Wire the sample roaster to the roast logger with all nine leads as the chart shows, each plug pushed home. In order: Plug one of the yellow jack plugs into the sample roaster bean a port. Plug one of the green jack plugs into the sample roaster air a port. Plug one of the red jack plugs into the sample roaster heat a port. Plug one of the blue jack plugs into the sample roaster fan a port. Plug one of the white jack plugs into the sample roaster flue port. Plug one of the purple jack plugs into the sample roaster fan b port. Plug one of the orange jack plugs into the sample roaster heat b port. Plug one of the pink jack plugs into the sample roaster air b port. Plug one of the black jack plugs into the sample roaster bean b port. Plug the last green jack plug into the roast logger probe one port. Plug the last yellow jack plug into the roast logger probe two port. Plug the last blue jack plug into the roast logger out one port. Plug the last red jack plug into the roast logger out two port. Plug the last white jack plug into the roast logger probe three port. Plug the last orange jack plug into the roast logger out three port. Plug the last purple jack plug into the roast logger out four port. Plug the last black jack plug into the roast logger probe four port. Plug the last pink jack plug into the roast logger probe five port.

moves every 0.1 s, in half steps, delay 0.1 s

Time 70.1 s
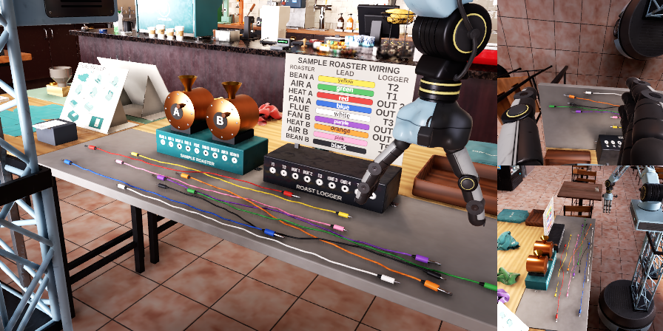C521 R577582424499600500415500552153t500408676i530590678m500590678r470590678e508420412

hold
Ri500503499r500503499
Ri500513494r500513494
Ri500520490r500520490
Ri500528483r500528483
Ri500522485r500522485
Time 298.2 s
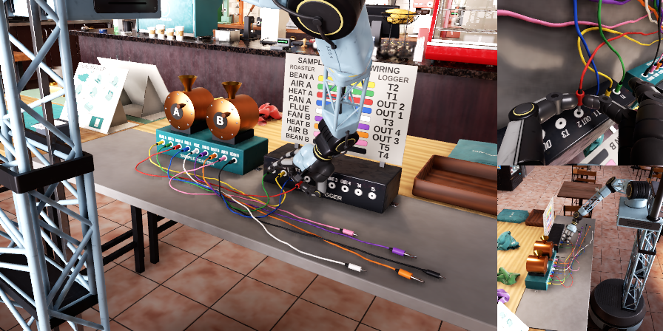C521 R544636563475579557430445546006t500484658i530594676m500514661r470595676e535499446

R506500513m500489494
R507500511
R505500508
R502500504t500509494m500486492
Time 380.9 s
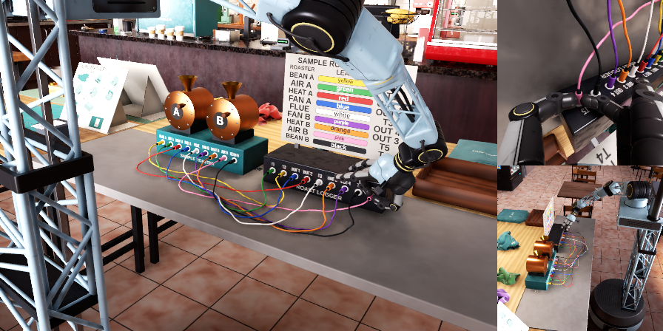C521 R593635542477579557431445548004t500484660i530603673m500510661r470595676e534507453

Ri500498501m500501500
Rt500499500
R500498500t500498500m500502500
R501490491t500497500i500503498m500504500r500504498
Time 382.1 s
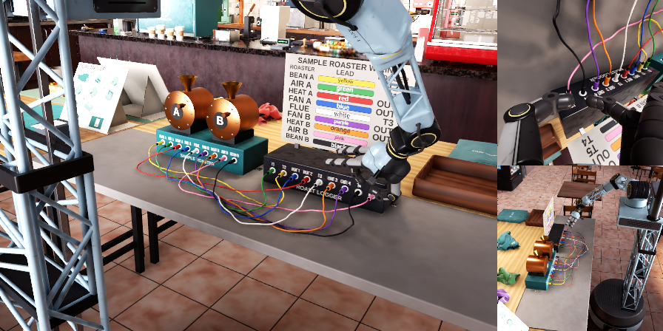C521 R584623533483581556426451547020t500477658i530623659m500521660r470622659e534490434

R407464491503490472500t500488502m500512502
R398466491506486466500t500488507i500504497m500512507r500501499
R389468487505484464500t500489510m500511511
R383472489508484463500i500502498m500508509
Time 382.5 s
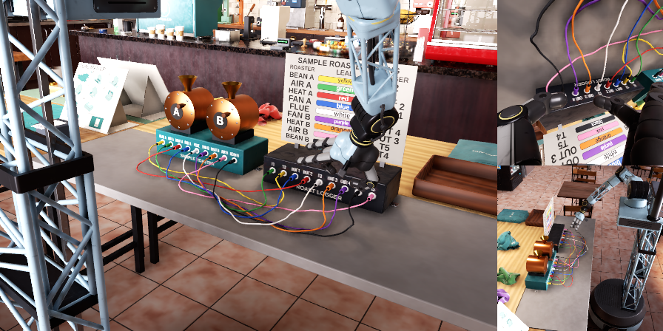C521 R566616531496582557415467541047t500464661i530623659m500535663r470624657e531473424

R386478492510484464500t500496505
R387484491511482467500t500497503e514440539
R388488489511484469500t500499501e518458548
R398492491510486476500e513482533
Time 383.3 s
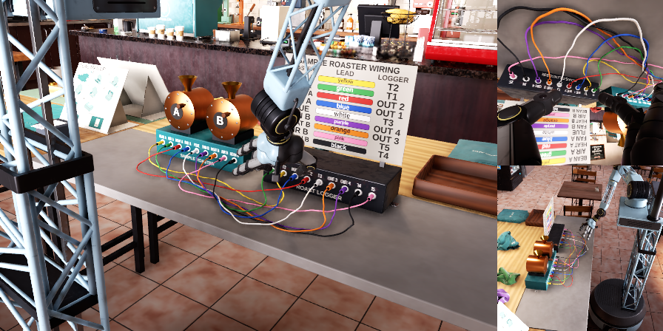C521 R527610527516574566403500523064t500456670i530625657m500543672r470625657e535455432

hold
R500500500
hold
hold
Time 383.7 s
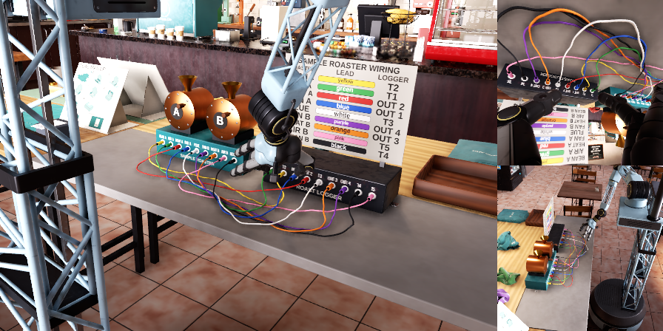C521 R527610527515574566403500522064t500455670i530625657m500543672r470625657e535456432

hold
hold
hold
hold
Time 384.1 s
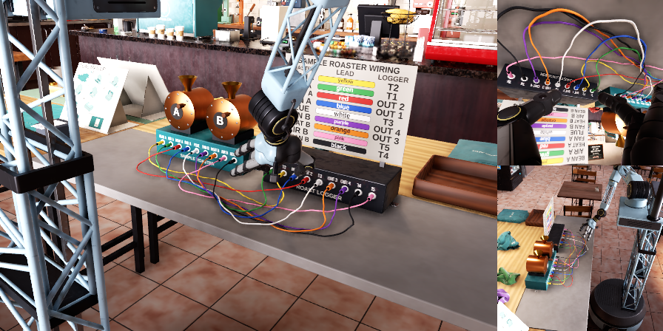C521 R527610527515574566403500522064t500455670i530625657m500543672r470625657e535456432

hold
hold
hold
hold
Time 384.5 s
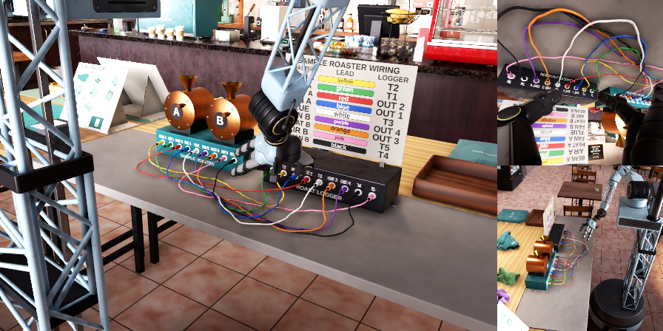C521 R527610527515574566403500522064t500455670i530625657m500543672r470625657e535456432

done
